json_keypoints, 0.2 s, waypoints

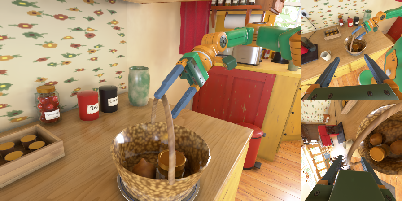R 384 -199 1036, 64 50 -58, -58 -17 -80, 60. L 293 78 1213, 31 -67 -67, -89 -45 3, 80. Camera 481 205 1203, -13 -92 -36, -99 13 4
{"right": {"points": [306.6, -259.3, 1105.2, 406.7, -192.0, 1067.4, 360.5, -205.9, 1004.2]}, "left": {"points": [254.9, 158.4, 1293.5, 248.0, 55.4, 1214.5, 337.1, 100.6, 1211.1]}}

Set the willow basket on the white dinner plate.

{"right": {"points": [299.2, -265.5, 1111.8, 399.3, -198.2, 1074.0, 353.1, -212.1, 1010.8]}, "left": {"points": [255.4, 158.5, 1293.6, 248.4, 55.7, 1214.5, 337.6, 100.8, 1211.1]}}
